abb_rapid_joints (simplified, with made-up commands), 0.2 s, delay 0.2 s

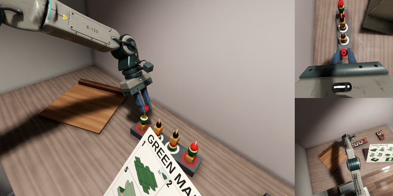R joints 2 53 -7 66 -28 59 -86, 718 -177 148, 4 -50 -87, -100 -8 0, 23. Torso joints 585. Base. Camera 363 -480 547, 61 51 -61, 68 -72 8
MoveAbsJ [2.3,53.0,-6.8,65.6,-28.2,58.8,-86.3], v10, fine, tool0;
g_MoveTo 22.6;
Set_torso [585.1];
Set_base [0.0,0.0,0.0];

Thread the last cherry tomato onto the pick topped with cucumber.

MoveAbsJ [1.8,55.3,-7.2,66.8,-28.7,55.9,-84.2], v100, fine, tool0;
g_MoveTo 20.4;
